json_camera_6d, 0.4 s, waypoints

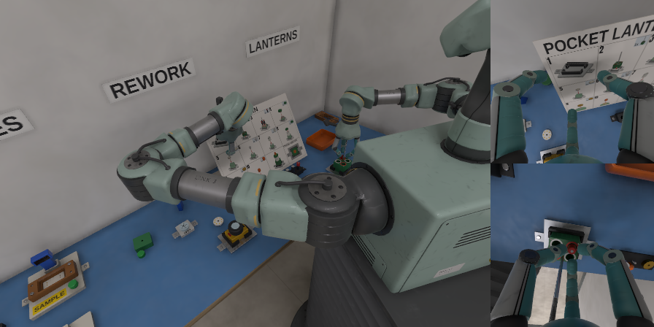R 406 -44 1014, 10 77 63, 95 -27 18, 20, tips 0 -18 146, 16 9 146, -16 9 146. L -76 -90 880, -21 22 95, 63 -71 31, 87, tips 0 52 147, 45 -25 147, -45 -26 147. Base. Camera 717, -10 -77 -63
{"right": {"position": [0.406, -0.044, 1.014], "rotation": [-0.306, -0.574, 0.760, 0.947, -0.268, 0.179], "gripper": 0.020, "thumb": [0.000, -0.018, 0.146], "index": [0.016, 0.009, 0.146], "middle": [-0.016, 0.009, 0.146]}, "left": {"position": [-0.076, -0.090, 0.880], "rotation": [-0.747, -0.664, -0.014, 0.630, -0.714, 0.306], "gripper": 0.087, "thumb": [0.000, 0.052, 0.147], "index": [0.045, -0.025, 0.147], "middle": [-0.045, -0.026, 0.147]}, "base": [0.000, 0.000, 0.000]}

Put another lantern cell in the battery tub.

{"right": {"position": [0.391, -0.125, 0.939], "rotation": [-0.322, -0.570, 0.756, 0.941, -0.278, 0.192], "gripper": 0.021, "thumb": [0.000, -0.018, 0.146], "index": [0.016, 0.009, 0.146], "middle": [-0.016, 0.009, 0.146]}, "left": {"position": [-0.076, -0.090, 0.880], "rotation": [-0.748, -0.664, -0.014, 0.629, -0.715, 0.305], "gripper": 0.088, "thumb": [0.000, 0.052, 0.147], "index": [0.045, -0.026, 0.147], "middle": [-0.045, -0.026, 0.146]}, "base": [0.000, 0.000, -0.001]}
